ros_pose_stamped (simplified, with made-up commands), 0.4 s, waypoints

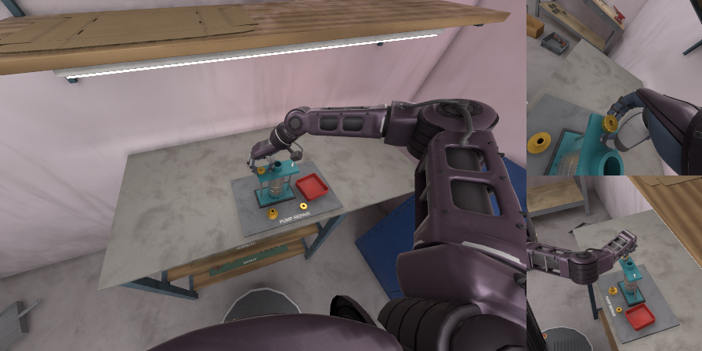R 493 -53 1089, 0 -1 -100, 18 98 -1, 29, tips 13 18 104, 21 60 106, 6 60 106, -9 35 47, -18 35 43. Base. Head -7 52. Camera 126 -12 1523, 62 -7 -78, -12 -99 0
pose: {position: {x: 0.4925, y: -0.0526, z: 1.0890}, orientation: {x: 0.090, y: 0.996, z: -0.005, w: 0.002}}
gripper: {position: 0.0290}
thumb: {thumb_x: 0.0135, thumb_y: 0.0184, thumb_z: 0.1044}
index: {index_x: 0.0212, index_y: 0.0601, index_z: 0.1060}
middle: {middle_x: 0.0056, middle_y: 0.0599, middle_z: 0.1056}
ring: {ring_x: -0.0085, ring_y: 0.0354, ring_z: 0.0468}
little: {little_x: -0.0182, little_y: 0.0348, little_z: 0.0427}
base: {forward: 0.0000, left: 0.0000, turn_left: 0.000}
head: {pan: -0.122, tilt: 0.900}

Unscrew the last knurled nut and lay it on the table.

pose: {position: {x: 0.4914, y: -0.0507, z: 1.0890}, orientation: {x: 0.363, y: 0.932, z: -0.004, w: 0.001}}
gripper: {position: 0.0307}
thumb: {thumb_x: 0.0136, thumb_y: 0.0177, thumb_z: 0.1044}
index: {index_x: 0.0207, index_y: 0.0617, index_z: 0.1057}
middle: {middle_x: 0.0055, middle_y: 0.0601, middle_z: 0.1055}
ring: {ring_x: -0.0085, ring_y: 0.0340, ring_z: 0.0503}
little: {little_x: -0.0181, little_y: 0.0328, little_z: 0.0462}
base: {forward: -0.0001, left: 0.0000, turn_left: 0.000}
